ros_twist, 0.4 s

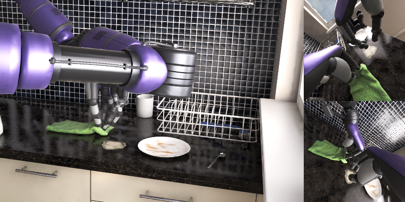R 634 196 112, 0 1 -100, 84 54 1, 24, tips 26 57 218, 41 107 219, 11 107 219, -17 71 116, -37 68 104. L 706 334 37, -1 0 -100, -70 71 1, 1, tips 26 -63 217, 42 -90 220, 11 -92 220, -17 -75 100, -38 -72 91. Camera -12 -1170 614, 52 81 -27, 85 -53 4

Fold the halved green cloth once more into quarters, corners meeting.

right_twist: {linear: {x: 0.000, y: 0.000, z: 0.000}, angular: {x: 0.00, y: 0.00, z: 0.00}}
right_gripper: {position: 0.024}
right_thumb: {thumb_x: 0.000, thumb_y: 0.000, thumb_z: 0.000}
right_index: {index_x: 0.000, index_y: 0.000, index_z: 0.000}
right_middle: {middle_x: 0.000, middle_y: 0.000, middle_z: 0.000}
right_ring: {ring_x: 0.000, ring_y: 0.000, ring_z: 0.000}
right_little: {little_x: 0.000, little_y: 0.000, little_z: 0.000}
left_twist: {linear: {x: 0.000, y: 0.000, z: 0.000}, angular: {x: 0.00, y: 0.00, z: 0.00}}
left_gripper: {position: 0.043}
left_thumb: {thumb_x: -0.002, thumb_y: 0.059, thumb_z: 0.007}
left_index: {index_x: -0.001, index_y: -0.046, index_z: -0.006}
left_middle: {middle_x: 0.000, middle_y: -0.058, middle_z: 0.002}
left_ring: {ring_x: 0.001, ring_y: 0.012, ring_z: 0.030}
left_little: {little_x: 0.000, little_y: 0.006, little_z: 0.028}
